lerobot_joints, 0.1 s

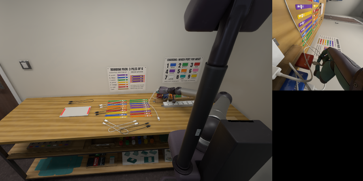R joints 39 92 74 78 -23 10 -134, 752 134 120, 85 14 -51, -11 99 9, 2, tips 16 35 106, 18 59 108, 6 45 63, -10 43 56, -22 42 51. Torso joints 721. Base. Camera -380 354 823, 85 2 -52, 2 -100 0
{"j1.pos": 38.5, "j2.pos": 91.5, "j3.pos": 73.6, "j4.pos": 77.5, "j5.pos": -23.5, "j6.pos": 10.4, "j7.pos": -133.8, "grip.pos": 2, "thumb_x.pos": 16.4, "thumb_y.pos": 35.0, "thumb_z.pos": 105.9, "index_x.pos": 18.2, "index_y.pos": 58.7, "index_z.pos": 108.0, "middle_x.pos": 6.3, "middle_y.pos": 44.6, "middle_z.pos": 62.6, "ring_x.pos": -10.3, "ring_y.pos": 43.0, "ring_z.pos": 55.8, "little_x.pos": -21.9, "little_y.pos": 41.8, "little_z.pos": 51.1, "t1.pos": 721.2, "forward.pos": 0.0, "left.pos": 0.0, "turn_left.pos": 0.0}

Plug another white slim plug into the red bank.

{"j1.pos": 33.5, "j2.pos": 81.6, "j3.pos": 63.5, "j4.pos": 78.9, "j5.pos": -23.2, "j6.pos": 5.8, "j7.pos": -129.0, "grip.pos": 0, "thumb_x.pos": 19.4, "thumb_y.pos": 51.9, "thumb_z.pos": 95.3, "index_x.pos": 22.4, "index_y.pos": 40.5, "index_z.pos": 95.1, "middle_x.pos": 6.3, "middle_y.pos": 44.6, "middle_z.pos": 62.5, "ring_x.pos": -10.6, "ring_y.pos": 42.4, "ring_z.pos": 56.0, "little_x.pos": -21.4, "little_y.pos": 41.3, "little_z.pos": 51.2, "t1.pos": 720.9, "forward.pos": -0.1, "left.pos": -0.1, "turn_left.pos": 0.0}
